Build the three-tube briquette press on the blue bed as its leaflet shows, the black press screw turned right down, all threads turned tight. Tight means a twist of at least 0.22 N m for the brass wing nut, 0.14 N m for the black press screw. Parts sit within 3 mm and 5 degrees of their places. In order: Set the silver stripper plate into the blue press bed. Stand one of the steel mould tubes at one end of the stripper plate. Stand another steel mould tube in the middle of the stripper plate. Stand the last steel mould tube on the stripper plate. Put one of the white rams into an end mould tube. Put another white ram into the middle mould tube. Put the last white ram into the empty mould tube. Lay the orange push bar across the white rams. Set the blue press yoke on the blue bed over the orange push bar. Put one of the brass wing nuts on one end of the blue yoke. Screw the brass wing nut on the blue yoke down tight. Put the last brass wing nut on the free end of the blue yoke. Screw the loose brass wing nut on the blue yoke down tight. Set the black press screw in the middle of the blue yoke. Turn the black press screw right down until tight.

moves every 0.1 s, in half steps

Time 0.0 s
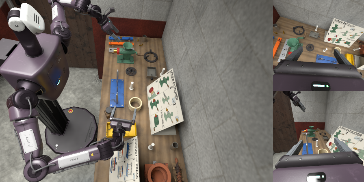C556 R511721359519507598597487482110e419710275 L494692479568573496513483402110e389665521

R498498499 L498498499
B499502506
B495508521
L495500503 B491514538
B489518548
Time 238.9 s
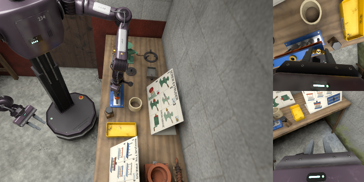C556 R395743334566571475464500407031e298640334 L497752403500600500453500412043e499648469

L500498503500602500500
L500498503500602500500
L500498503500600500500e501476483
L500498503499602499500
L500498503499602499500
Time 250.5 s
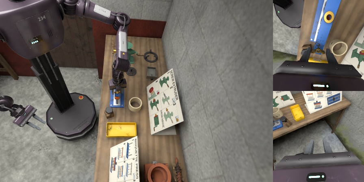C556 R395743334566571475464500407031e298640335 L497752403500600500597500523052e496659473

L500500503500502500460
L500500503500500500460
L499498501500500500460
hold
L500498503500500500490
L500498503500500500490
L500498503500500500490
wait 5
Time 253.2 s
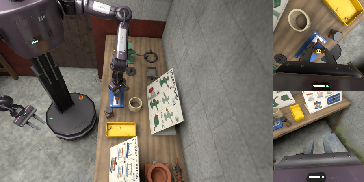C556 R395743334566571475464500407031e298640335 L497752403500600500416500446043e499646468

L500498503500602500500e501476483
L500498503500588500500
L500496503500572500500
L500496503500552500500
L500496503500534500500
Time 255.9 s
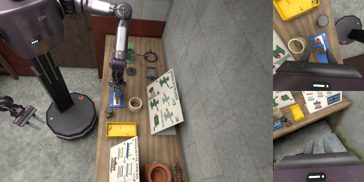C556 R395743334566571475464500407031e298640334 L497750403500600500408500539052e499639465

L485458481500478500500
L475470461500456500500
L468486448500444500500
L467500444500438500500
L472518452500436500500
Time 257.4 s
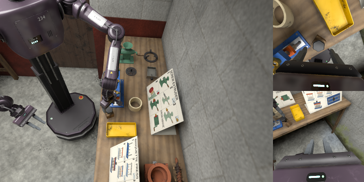C556 R395743334566571475464500407031e298640334 L484767381500600500442500419080e490659444

hold
hold
hold
hold
L500516503
L500534503
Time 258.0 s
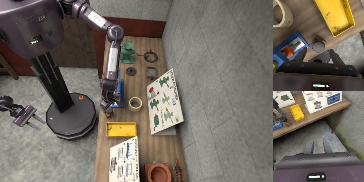C556 R395743334566571475464500407031e298640334 L484770381500600500442500418080e490660444

L500542503
L500538503
L499530501
L500522503499500501460
L501516504499500501460
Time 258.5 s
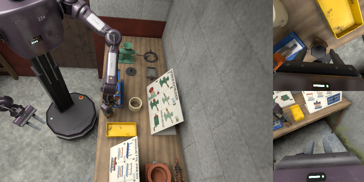C556 R395743334566571475464500407031e298640334 L484779381500600500442500418080e487665442

L498510504500500500460
hold
hold
L500498503500500500460
L500498503500500500460
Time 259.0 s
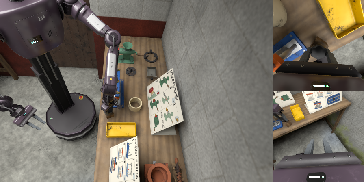C556 R395743334566571475464500407031e298640334 L484780381500600500442500418051e486666441

L500498503500500500490
L500498503499500499490
L500498503499500499490
hold
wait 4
L500476503
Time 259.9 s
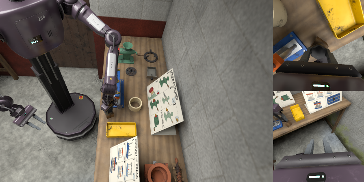C556 R395743334566571475464500407031e298640334 L484780381500600500442500418051e486666441

L500452503
L500434503
L498426504
L502420511501496501500e522454518
L505418520501490501500
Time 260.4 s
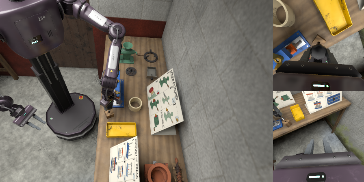C556 R395743334566571475464500407031e298640335 L484762381500600500443500418051e492657446

L506412533501484501500
L508408544500478500500
L511406550500476500500
L513410556501474501500e518436554
L516422570501472501500e515426560
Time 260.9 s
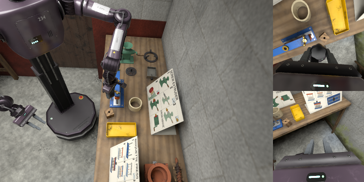C556 R395743334566571475464500407031e298640335 L487739391500600499458500409051e499643461

Re500502497 L518440584501472501500e508436577
L520466596501474501500e502456588
L523488601500476500500
L522498597500478500500
L521502587500480500500
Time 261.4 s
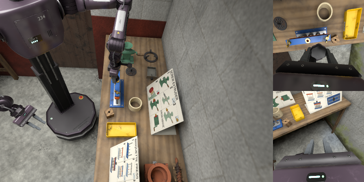C556 R395743334566571475464500407031e298640334 L492728415500600500483500402051e498634487

L514502568500484500500
L508506550501488501500
L506512530501492501500
L502518514
L500520506
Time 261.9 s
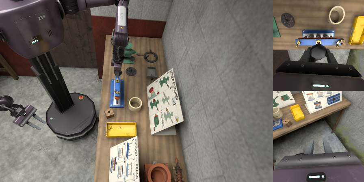C556 R395743334566571475464500407031e298640334 L496731430499600500495500400051e495636498

L500518503
L499510501499500499500
hold
hold
hold
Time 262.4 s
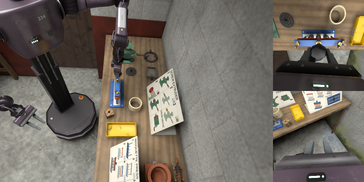C556 R395743334566571475464500407031e298640334 L496734430500600499495499400051e495637498

hold
L499510501501500499500
L496520501
L496522501
L497516500
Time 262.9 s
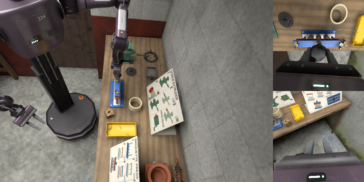C556 R395743334566571475464500407031e298640334 L495738430500600500495500400051e496638497

L499508501
hold
hold
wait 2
L499514501
L500530503
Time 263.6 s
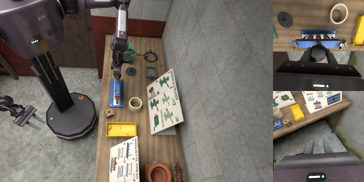C556 R395743334566571475464500407031e298640334 L495740430500600500495500400051e496639496

L500530503
L500520500e505500487
L499510501
hold
hold
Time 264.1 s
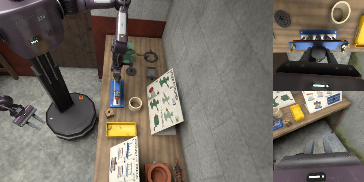C556 R395743334566571475464500407031e298640334 L495745429500600500495500400051e497639494

hold
hold
hold
L500504503500544500500
L500506503500590500500
L500506503500604500500
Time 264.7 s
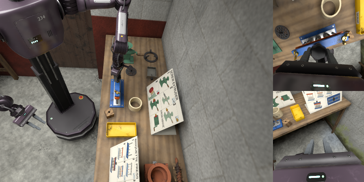C556 R395743334566571475464500407031e298640334 L495745430500600500453500412051e497639494

L500506503500606500500e503490489
L500506503500606500500
L500506500500604500500
L499506501500606500500e503502497
L499506501500606500500
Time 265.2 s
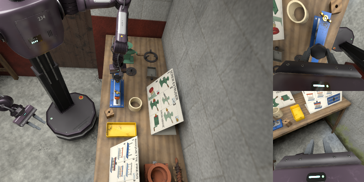C556 R395743334566571475464500407031e298640334 L496745430500600500400500493051e497637493

L499506501500606500500
Re501502501 L499506501500606500500e500506497
L499506501500606500500
L499506501500606500500
L497506500500606500500
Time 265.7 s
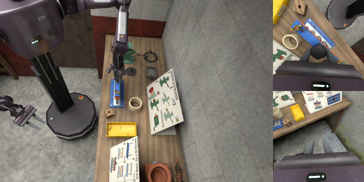C556 R395743334566571475464500407031e298640334 L496745430500600500441500581051e497637493

L497506500499598499500
L496506501499560499500
L497504503500522500500
hold
hold
L497504503500500500515
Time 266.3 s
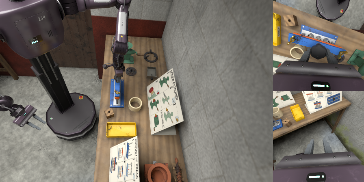C556 R395743334566571475464500407031e298640335 L496745429500600500474500597051e497636492

L496502501500492500500
L496502501500456500500
L499502501500416500500
L500500503499398499500e503506503
L497498503499396499500
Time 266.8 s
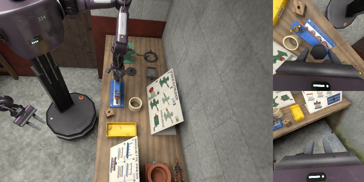C556 R395743334566571475464500407031e298640335 L496746429500600500428500569066e497637493

L497498503500396500500
L500500503500396500500
L499500501500396500500
L499498501500396500500
L500498503500396500500e500504500
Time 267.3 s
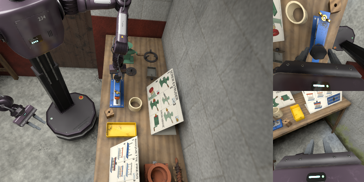C556 R395743334566571475464500407031e298640334 L496745429500600500403500476066e496641494

L499500501500396500500
L499500501499396499500
L499498501499396499500
L499498501500396500500
L497500503500394500500e502502496
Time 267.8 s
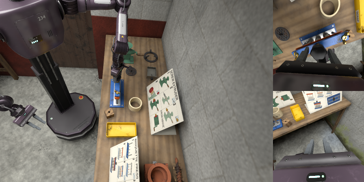C556 R395743334566571475464500407031e298640334 L496745429500600500459500409066e496643496

L499500501500394500500
L500498500499396501500
L499498501499396501500
L498500504500396500500
L500500503500396500500
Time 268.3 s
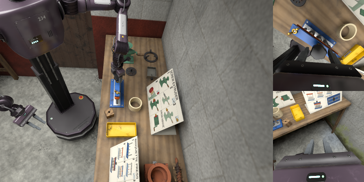C556 R395743334566571475464500407031e298640335 L495745430500600500564500423066e495645497

L499500501500396500500e500506497
L499500501500396500500
L499498501500396500500
L497498503500396500500e500506497
L499498501500396500500
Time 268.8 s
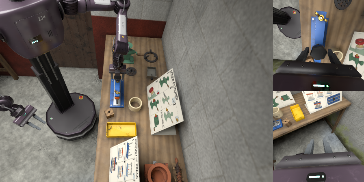C556 R395743334566571475464500407031e298640334 L495745430500600500599500513066e495647497

L499500501499396501500
L499500501499404501500
L500498503500442500500e502498496
L500498503500480500500
hold
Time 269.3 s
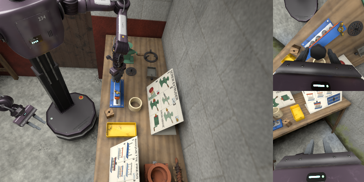C556 R395743334566571475464500407031e298640335 L496745430500600500570500572066e495647498

L499500501500500500460
L499500501500500500460
L499500501500502500460
hold
L499498501500500500460
L499498501500500500490
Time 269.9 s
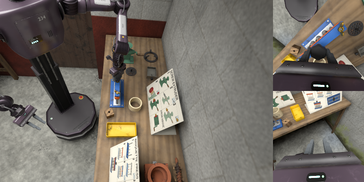C556 R395743334566571475464500407031e298640335 L496745429500600500570500571051e495647497

L499498501500500500490
L499498501500500500490
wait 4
L499498501500544500500
L499498501500590500500
L499498501500604500500
L499498501500604500500
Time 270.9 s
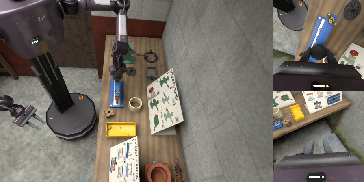C556 R395743334566571475464500407031e298640335 L496746429500600500597500525051e495647497

L499498501500606500500e505488493
L499498501499606499500
L499498501499604499500
L499498501500604500500
L499498501499606499500
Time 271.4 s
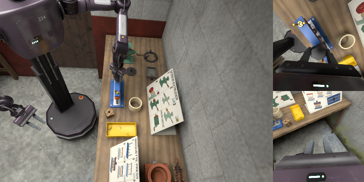C556 R395743334566571475464500407031e298640335 L496746429500600500572501431051e495645496

L499498501499606499500e503488494
L499498501499604499500
L499498501499604499500
L499498501499606499500
L499498501499606499500
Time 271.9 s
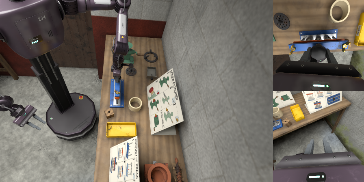C556 R395743334566571475464500407031e298640335 L496746429500600500479500402051e496643495

L499498501500606500500e503490494
L499498501500604500500
L499498501499604499500
L499498501500606500500e503490494
L499498501500606500500
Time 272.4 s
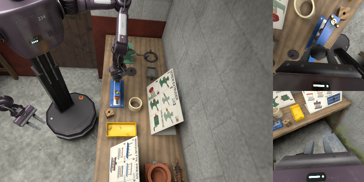C556 R395743334566571475464500407031e298640334 L496746429500600500406500467051e496641494

L499498501500604500500
L499498501500604500500e505484490
L499498501500606500500
L499498501500606500500
L499498501500606500500
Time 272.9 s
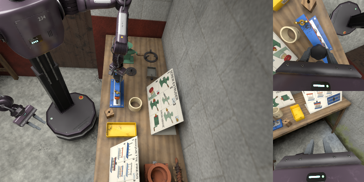C556 R395743334566571475464500407031e298640334 L496746429500600500422500563051e497638493

L499498501500606500500
L499498501500598500500
L499498501500560500500
L499498501500520500500
hold
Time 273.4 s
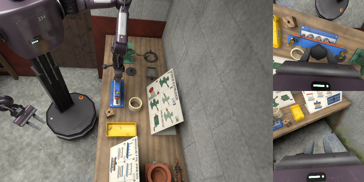C556 R395743334566571475464500407031e298640334 L496746429500600500479500598051e497637492

hold
L499498501500500500515
hold
hold
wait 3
L498500504500476500500e500496494
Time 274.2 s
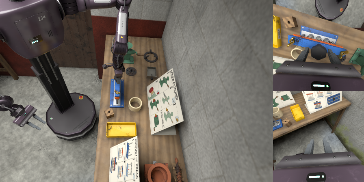C556 R395743334566571475464500407031e298640334 L496746429500600500479500598066e497637492

L498500504500432500500
L499498501500404500500
L500500503500396500500
L500500503500396500500
L497498503500396500500
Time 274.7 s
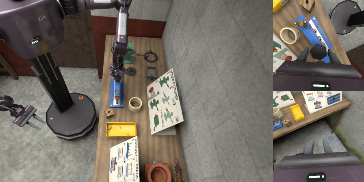C556 R395743334566571475464500407031e298640335 L496746430500600500418500557066e497639493

L499498501500396500500e501502501
L499500501500396500500
L499500501500396500500
L497500503500396500500
L500498503499396499500
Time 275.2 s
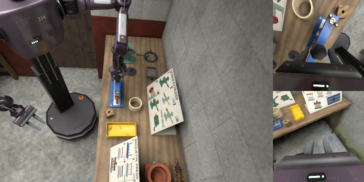C556 R395743334566571475464500407031e298640334 L495746429500600500412500452066e496641494

L500498503499396499500
L499500501500396500500e501502499
L499500501500396500500
L499498501500396500500
L499498501500396500500
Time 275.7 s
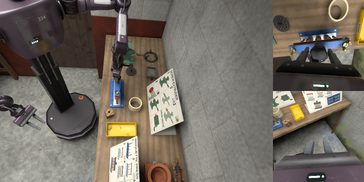C556 R395743334566571475464500407031e298640335 L495746430500600500494500400066e496643496

L499498501500394500500
L499500501500394500500e500506500
L500500503500396500500
L499498501500398500500
L499498501500396500500
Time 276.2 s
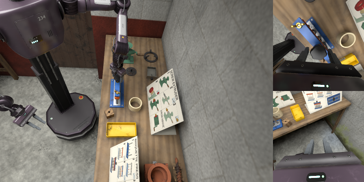C556 R395743334566571475464500407031e298640334 L496746430500600500581500442066e495646496

L499498501500396500500e501500499
L498500504500396500500
L499500501500396500500
L499500501499396501500
L500498500499396499500
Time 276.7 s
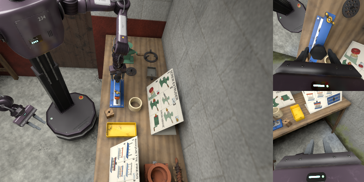C556 R395743334566571475464500407031e298640334 L496746429500600500593500538066e495648497

L499498501500420500500
L497500503500462500500
L499500501
L499498501
L499498501499502501460
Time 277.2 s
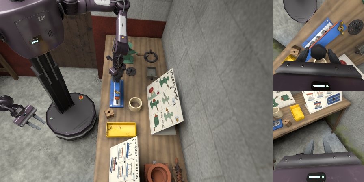C556 R395743334566571475464500407031e298640334 L496746429500600500572500569066e495649497

L499498501499500501460
L499500501500500500460
hold
hold
L500498503500500500460
